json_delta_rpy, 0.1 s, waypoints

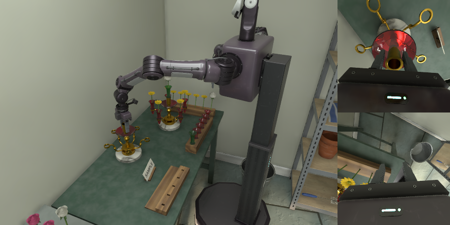R 373 -446 191, 0 0 -100, -78 -62 0, 44. L 579 366 195, 0 0 -100, -94 34 0, 44. Base. Camera -299 1187 984, 49 -71 -51, -83 -56 -3

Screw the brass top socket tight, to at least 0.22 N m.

{"right": {"position": {"x": 0.4, "y": 0.1, "z": 0.4}}, "left": {"position": {"x": -0.9, "y": 0.0, "z": -0.7}, "rotation": {"roll": 0.1, "pitch": 0.1, "yaw": 0.5}, "grip": 0.43}, "base": {"forward": -0.1, "left": 0.0, "turn_left": 0.0}}
